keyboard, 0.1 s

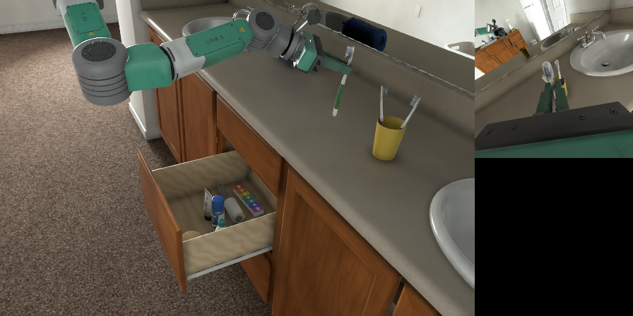R 259 346 890, 93 37 0, -4 11 -99, 7. Base. Camera 1085, 1 56 83, 100 -2 0

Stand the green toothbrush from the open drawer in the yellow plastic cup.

> d15 s1 l1 x7
